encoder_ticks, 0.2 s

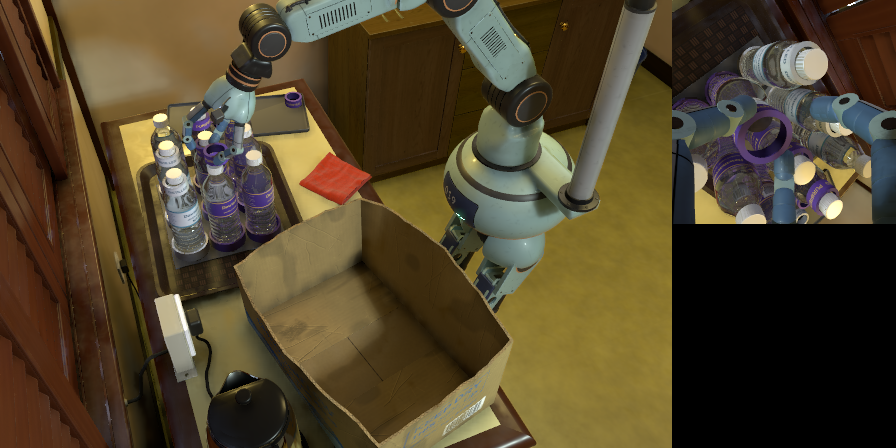R joints 1 27 69 -3 49 67, 691 -24 262, 50 -5 -86, 33 -91 25, 49, tips 0 -32 147, 27 16 146, -30 17 146. Torso joints 316. Base. Camera 847 907 1021, -28 -62 -73, -91 41 0
2060,2351,2838,2011,2606,2812,49,0,-32,147,27,16,146,-30,17,146,316,0,0,2048

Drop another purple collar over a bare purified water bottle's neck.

2054,2371,2844,2005,2580,2822,46,0,-30,146,27,16,146,-28,15,146,316,0,0,2048
